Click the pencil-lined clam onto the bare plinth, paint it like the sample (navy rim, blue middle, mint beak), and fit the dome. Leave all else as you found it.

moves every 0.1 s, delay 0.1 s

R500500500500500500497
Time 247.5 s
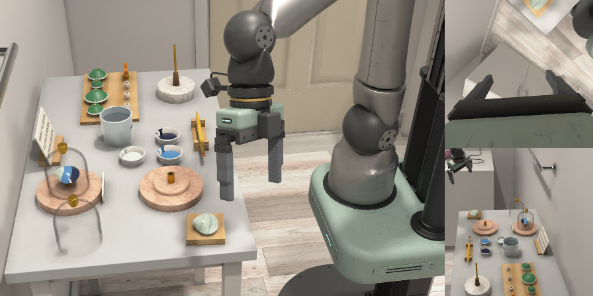C536 R513651433503592461566527570110e578583516

R499503503502498502500
R497508507504495505495
R495513510506493508500
R493516512507492510496
R493516513508491511500
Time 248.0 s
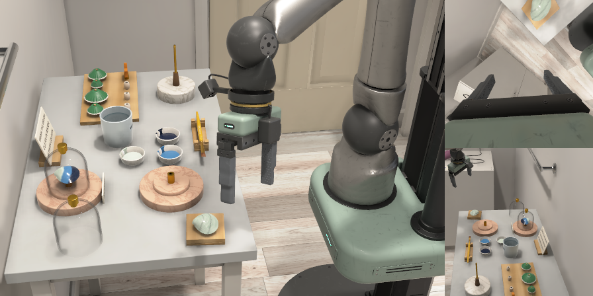C536 R511656438497595469556528578098e578583516

R492516514509490512495
R492516514509490512500
R493517513508491511496
R493516513508491511500
R492516513509491511495
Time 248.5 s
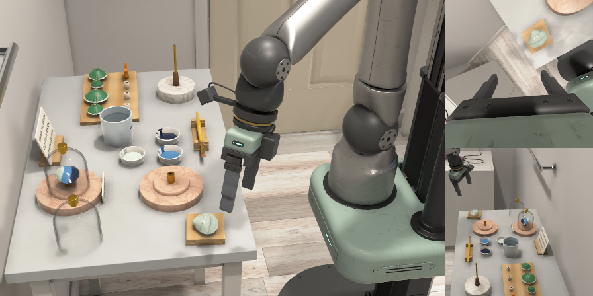C536 R507665445480596482534524591089e580583517

R492515514509491511500
R492516513508490511496
R493515513508490511500
R492516513509491511495
R492515513508491512500
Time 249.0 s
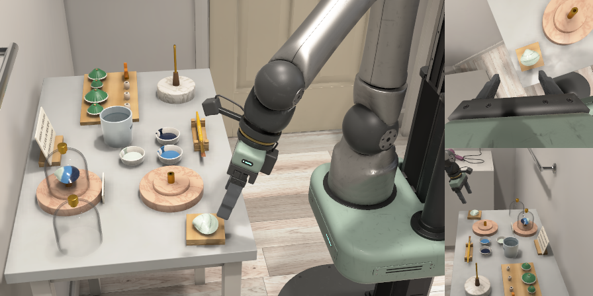C536 R503674452463593493513512598075e581583517

R492515513508491512497
R494513512508491510500
R494512509507493508500
R496508506504495506500
hold
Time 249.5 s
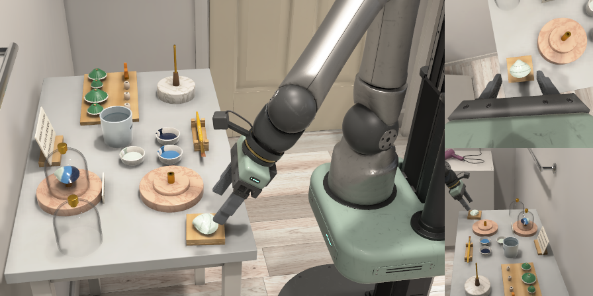C536 R499681458448585498497501600072e581583517

hold
hold
R495507500
R491514500
R488518500501500500500
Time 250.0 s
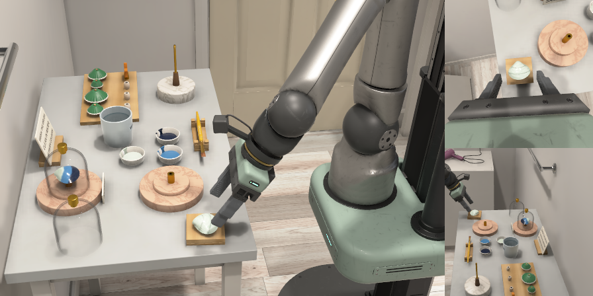C536 R498683458448585498497500600072e580583516

R489518500
R491515499
R494510500
R496505500
hold
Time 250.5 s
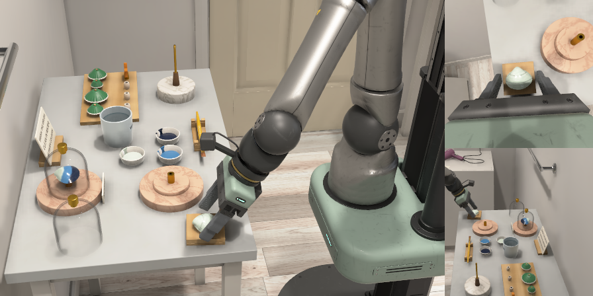C536 R493690458448585499496500600072e571584512

hold
R501500500500500500460
R501500500500500500460
R500500500500500500460
R500500500500500500490
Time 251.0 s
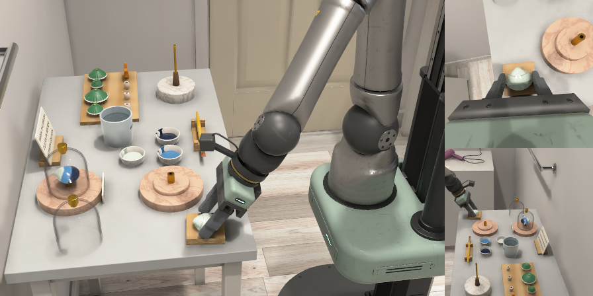C536 R493691458447585499497500600054e571584511

R500500500500500500490
R500500500500500500490
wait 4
R500490500
R498480502
R492477513
R485480525500499500500
R479484534500497501500
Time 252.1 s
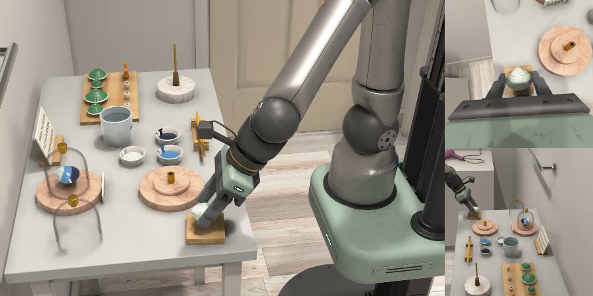C536 R492684460448585499496500600054e575583514

R476489540500497501500
R475492542500497500500
R476494540501497500500
R480500532501498500500
R486505523501498500500
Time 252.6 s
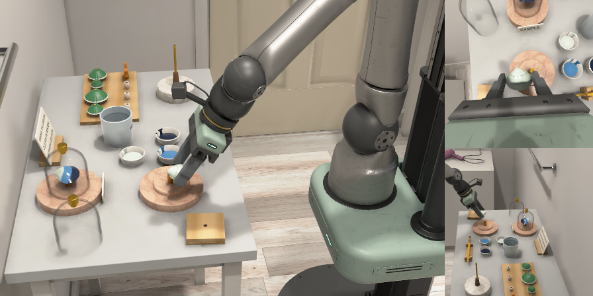C536 R479678481447585495491500600054e580583519

R493504512
R498501504
hold
hold
R500502499
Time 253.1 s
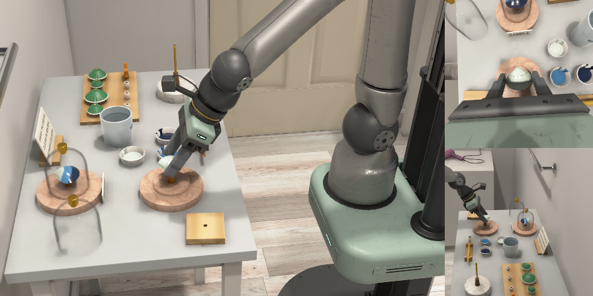C536 R476679488447585495489499599054e578583519

R500504498
R500507498499501500500
R501508499
R500509500500500500500
R499511500
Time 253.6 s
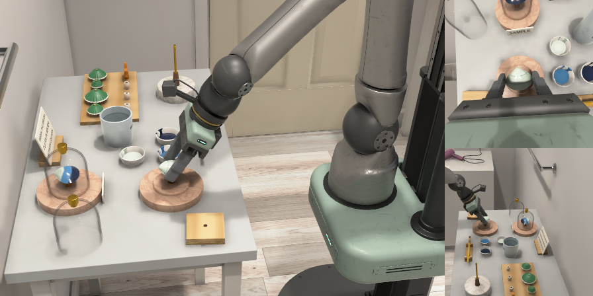C536 R476683487447585495490500599054e576583518

R499510500
R499513500
hold
R499512499
hold
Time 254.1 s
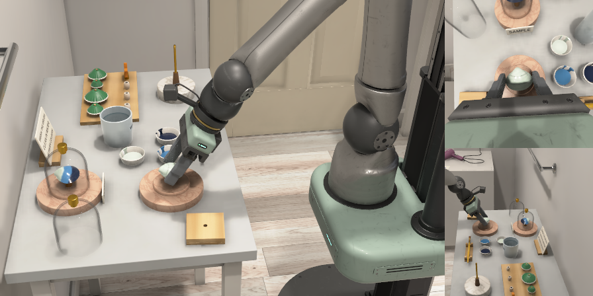C536 R475684487446584495490499599055e576583518

hold
R499510499
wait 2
R499507499
R499504500
R500501500
R500498499
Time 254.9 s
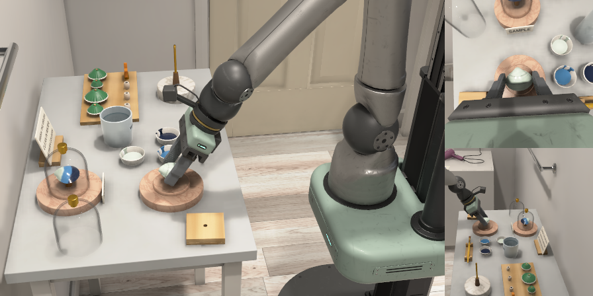C536 R475684487447585495490499599054e576583518

hold
hold
hold
R500499500
R500500500500500500518
hold
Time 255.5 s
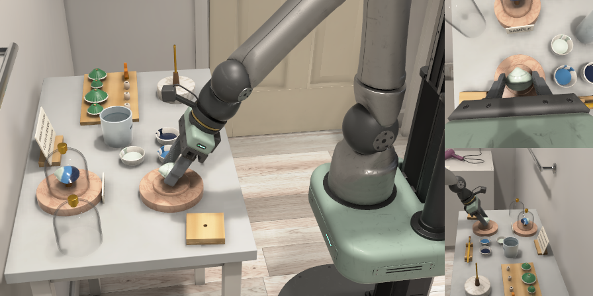C536 R475684487447585495490499599062e575583518

hold
hold
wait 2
R501489500
R501480502499501499497
R502482508496505495500
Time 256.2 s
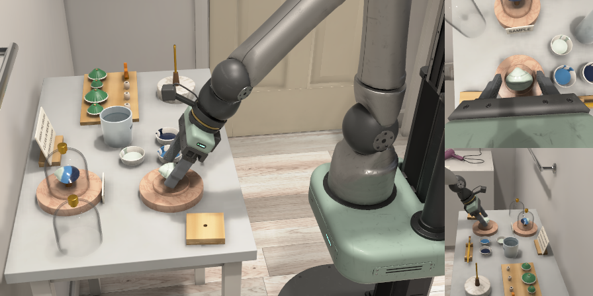C536 R476680487448585495490499600072e578583519

R503489513493509491496
R505495515491511489500
R506499515491512489497
R505501516491512489500
R505500516491512489497
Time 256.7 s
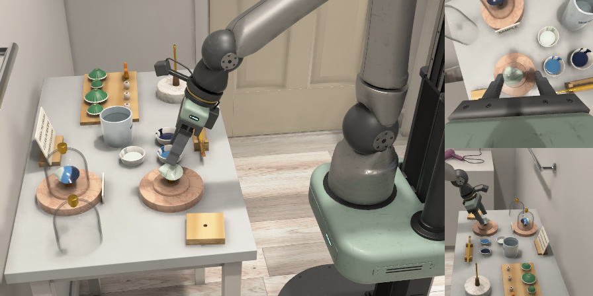C536 R478676493460591491507512599064e579583521

R506501515491512488500
R506501515491512488500
R505501515491512489500
R505501515491512489495
R504501515492512489500
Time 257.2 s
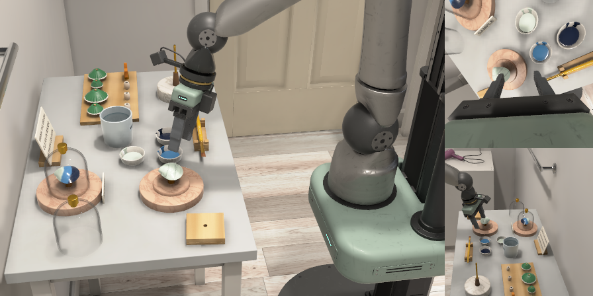C536 R481677503479596481536526590056e575583521

R505502514492512489497
R505501514491512489500
R505501514491512489500
R505502514491511488500
R505502514491511488495
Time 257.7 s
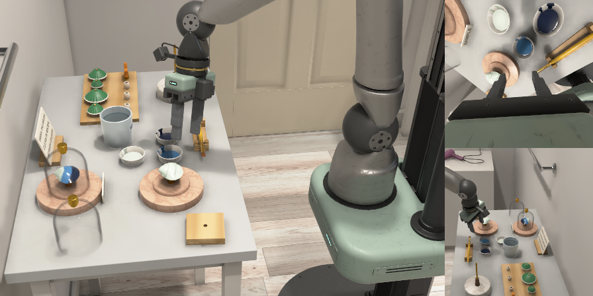C536 R484677510492595469559530575053e570583521

R504502514491512489500
R504501514491512489497
R504501514491512489500
R504502514491512489500
R504502514491512489500
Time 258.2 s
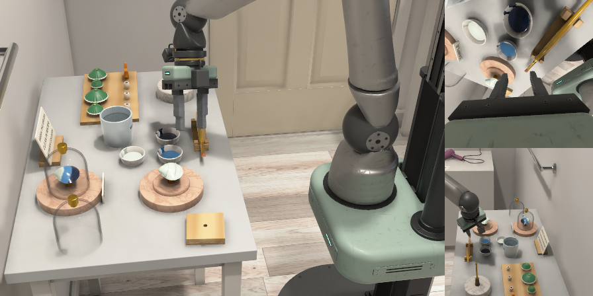C536 R486678517503588453580526555045e562585522

R504503514491511488495
R504503514491511488500
R503502514492512489497
R503502514492512489500
R503503514491512489497
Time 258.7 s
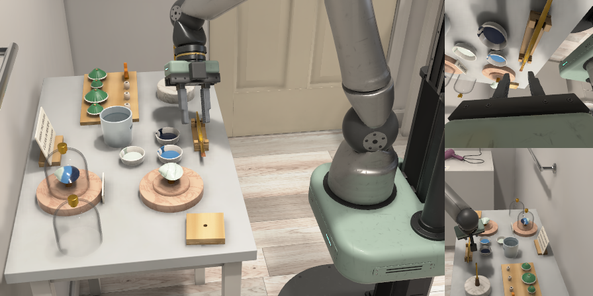C536 R488679525508578438594515531037e552587525

R503503515491512489500
R503502514492511490500
R502502508495507493500
hold
R500500500
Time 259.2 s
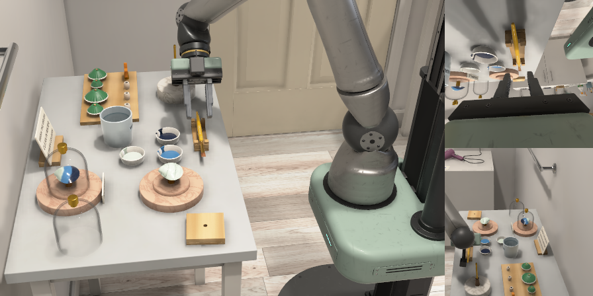C536 R490680532508566425599500510034e544591529

hold
R500501500
R501508497
R501516494499499500500
R501520492
R501521491
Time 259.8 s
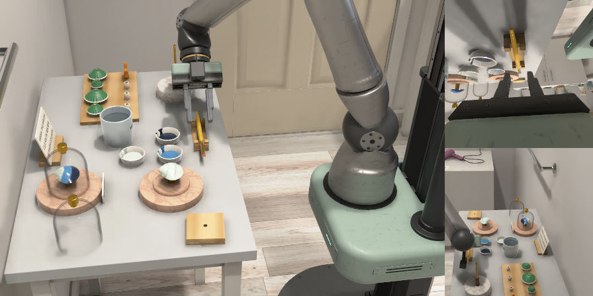C536 R490685531509565425599500511034e541592529

R501518492
R501513494
R500507497
R500502499
hold
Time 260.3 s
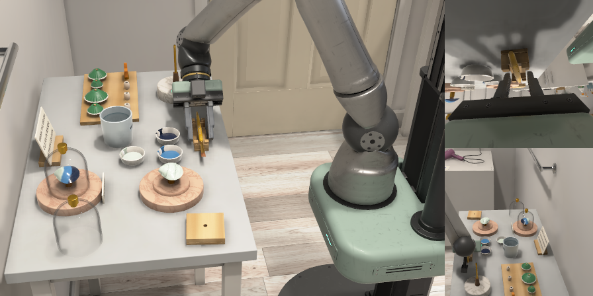C536 R490692527509565425599500511034e538593529

R500500500500500500466
hold
hold
hold
hold
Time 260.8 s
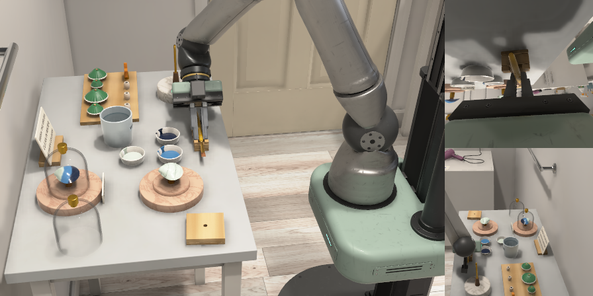C536 R490692527509565425599500511008e538593529

hold
R500489501
R498479501501499502500
R494478503504495505500
R489483505508490508500
R486488506509489510500
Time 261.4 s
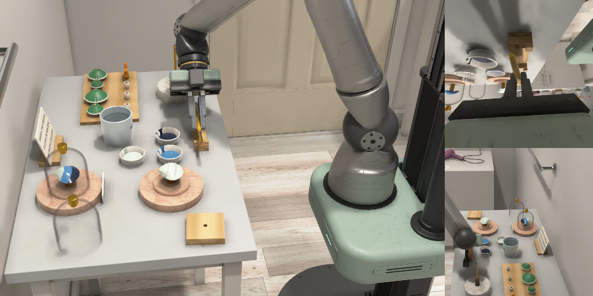C536 R488684529510571430598506519008e543591528

R486492505509489511500
R487494505509489511500
R487494504509489510500
R487493504509488510500
R488493503509488511500
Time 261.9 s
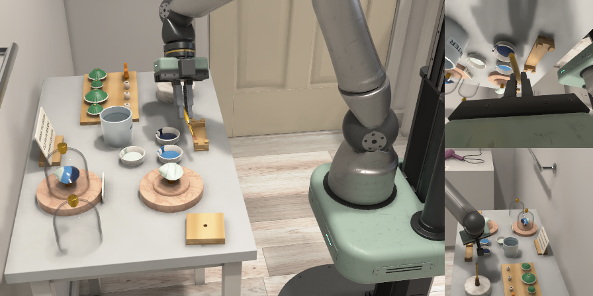C536 R480680531508583445589519542008e547589525

R489493503510489511500
R490493502510489510500
R490493502509489510500
R490493502509489511500
R490493501509489511500
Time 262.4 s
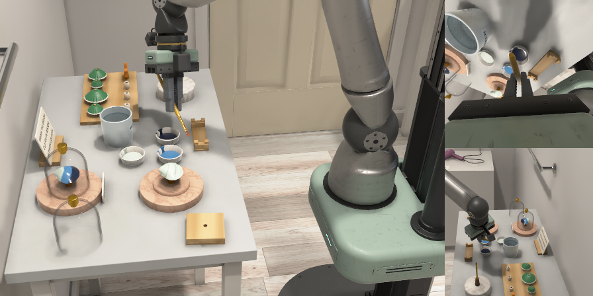C536 R475676533501592460575525562008e551588524

R491493501509489510500
R492493501509489510500
R493493500509488511500
R493494500510488511500
R493494500510489510500
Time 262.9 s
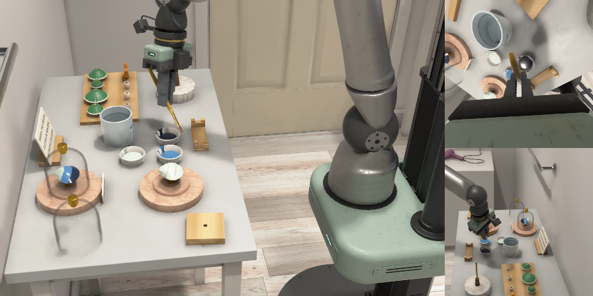C536 R470672533488597478551525582008e559585522

R495494499509489510500
R495494500509489510500
R495495499509489511500
R496496499509489511500
R497496499509489510500
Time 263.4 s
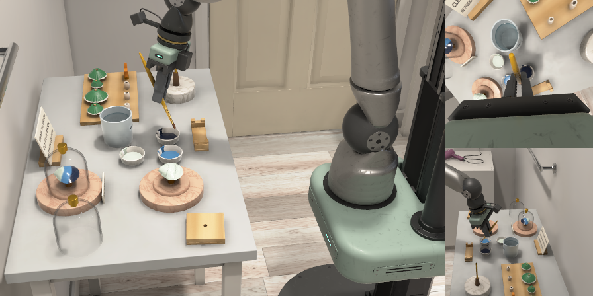C536 R467669533472596491528517595008e568584522

R497496499509489510500
R498497499509488510500
R498497499509489510500
R498498500508490510500
R499498500507491509500
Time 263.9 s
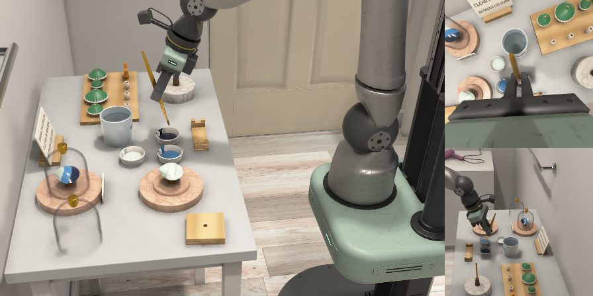C536 R466668532457590499507505600008e575583522

R500499500504495505500
hold
hold
R500510501
R501521502
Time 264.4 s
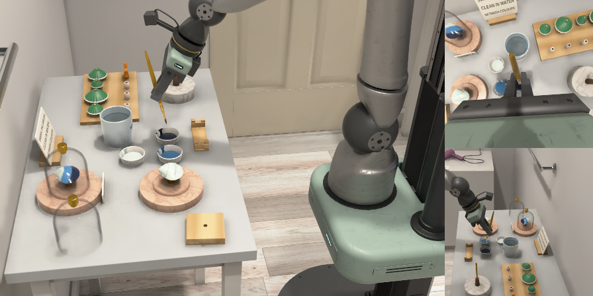C536 R466669532451587500500500600008e578583523

R500525502
R500521501
R500513499
R501504498
R501500498
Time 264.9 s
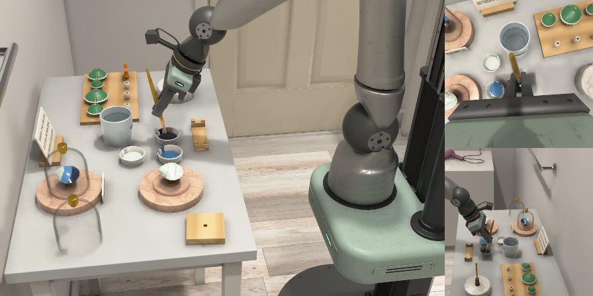C536 R466678533451587500500500600008e574583522

R501500498
R500500497
R500498497
R500490499
R501480498
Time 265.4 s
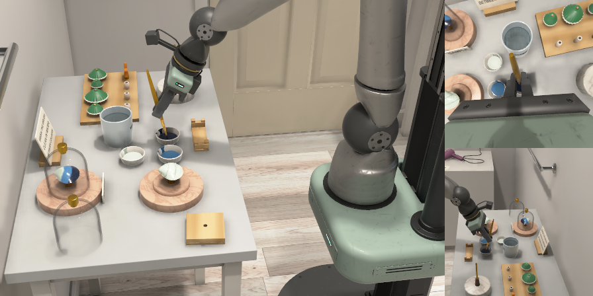C536 R466677531451587500500500600008e574583522

R503475487500499502500
R506475474500498504500
R509478462500498505500
R511482455500498506500
R511486452499497507500
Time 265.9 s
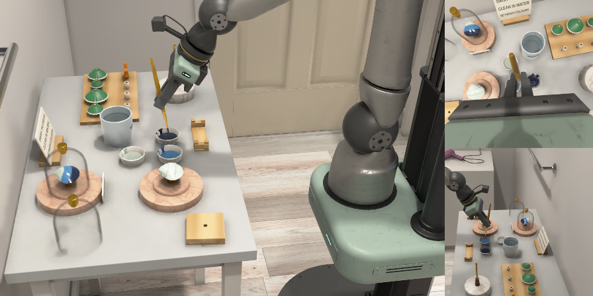C536 R470664516445584499498500600008e587583523

R512488452499497507500
R512490451499497507500
R512492451499497508500
R512495451499497508500
R511498453500497507500
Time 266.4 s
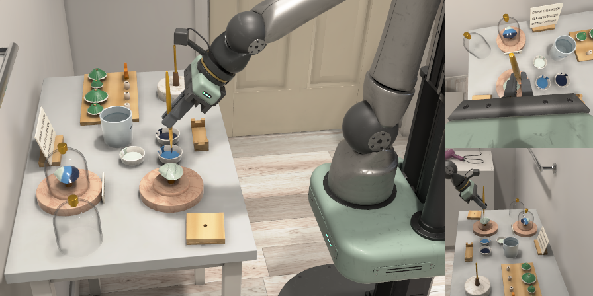C536 R476659492435576495493500600008e594584521

R507507468500498504500
R503515485499499502500
R501511496
R501504499
hold
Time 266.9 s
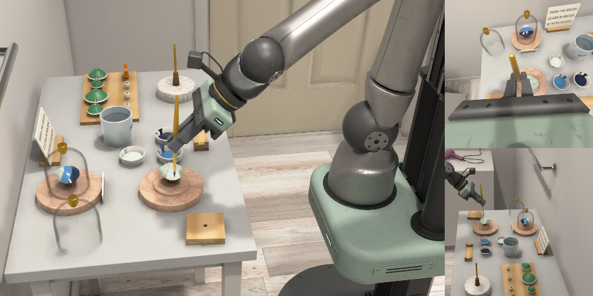C536 R478663480431572493490500600008e595584517

hold
R500503501
R500507501
R500506500
R500503501
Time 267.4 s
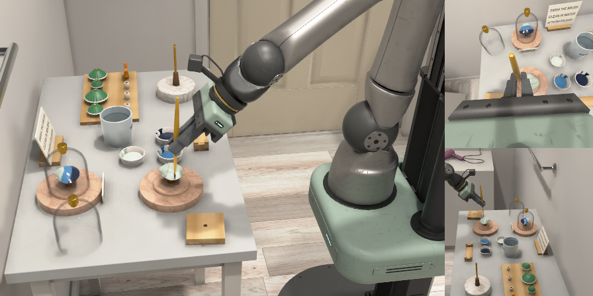C536 R478665480431572493490500600008e594584517

R503501503
R506501504
R506501506
R504500508
R503500509
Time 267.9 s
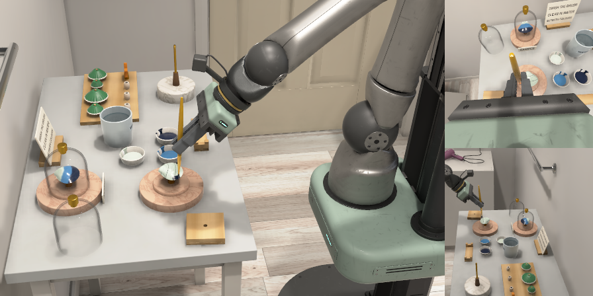C536 R480665482431572492490501599008e597584518

R503501509
R501501509
R500500509
R499500510501500500500
R498500510
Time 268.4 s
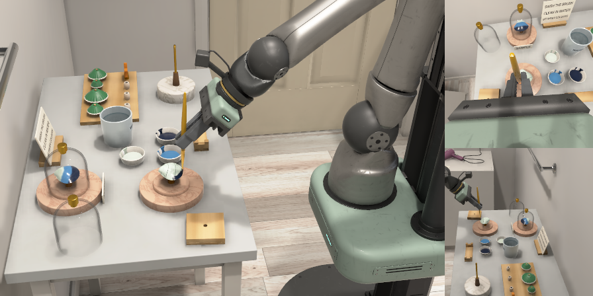C536 R482665486431572492490501599008e599584519

R498500509
R498500509
R497500509
R496500508
R495500508
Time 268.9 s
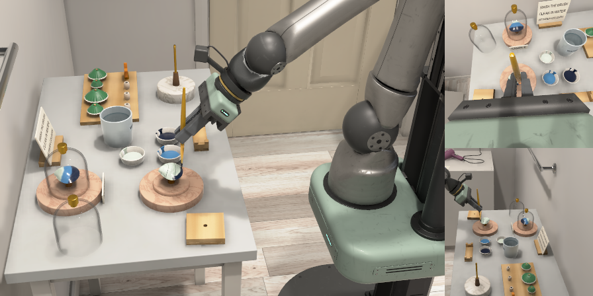C536 R481665491431572493490500599008e599584521

R494500508
R493500507
R493500506
R492501504
R492501503
